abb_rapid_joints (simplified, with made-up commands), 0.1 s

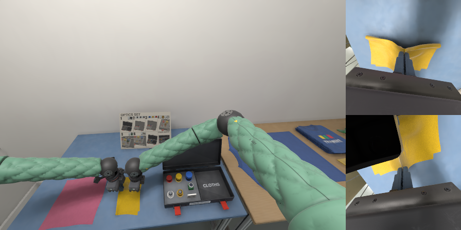R joints 80 3 -118 101 -108 61 -166, 534 222 63, 0 7 -100, 100 2 0, 2. L joints 72 65 -111 122 63 -59 -24, 531 315 63, 0 -10 -99, 100 2 0, 2. Torso joints 857. Base. Camera 153 9 835, 83 2 -55, 2 -100 0
T_ROB_R: MoveAbsJ [80.0,3.4,-117.5,101.4,-108.5,61.0,-166.1], v10, fine, tool0;
T_ROB_R: g_MoveTo 2.0;
T_ROB_L: MoveAbsJ [71.7,65.2,-111.0,122.5,63.1,-58.5,-24.1], v10, fine, tool0;
T_ROB_L: g_MoveTo 2.1;
Set_torso [856.8];
Set_base [0.0,0.0,0.0];

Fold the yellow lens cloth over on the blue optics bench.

T_ROB_R: MoveAbsJ [80.3,3.4,-117.4,101.7,-108.3,61.2,-166.0], v20, fine, tool0;
T_ROB_R: g_MoveTo 0.0;
T_ROB_L: MoveAbsJ [71.9,65.4,-110.9,122.7,63.3,-58.8,-24.1], v10, fine, tool0;
T_ROB_L: g_MoveTo 5.2;
